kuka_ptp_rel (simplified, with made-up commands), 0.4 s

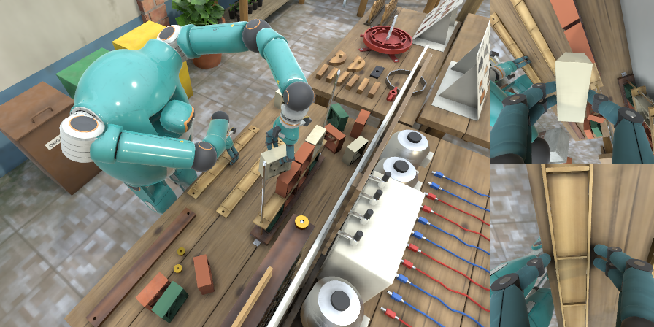R joints 81 -9 -99 81 -112 71 -55, 213 173 18, 3 -1 -100, 98 -21 3, 65, tips 0 -42 145, 12 41 146, -12 41 147. L joints 112 30 -87 63 -62 92 14, 498 10 359, -15 -2 -99, 76 -65 -10, 38, tips 0 28 145, 12 -27 147, -12 -27 146. Torso joints 485. Base. Camera 636 -539 1049, -25 55 -80, 92 39 -3

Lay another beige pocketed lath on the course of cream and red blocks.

R: PTP_REL {A1 0.11, A2 -0.06, A3 0.04, A4 -0.03, A5 0.01, A6 0.08, A7 0.03}
R: GRIP(65.3)
L: PTP_REL {A1 -1.33, A2 -9.94, A3 -2.34, A4 -11.94, A5 1.37, A6 -4.65, A7 18.16}
L: GRIP(23.1)
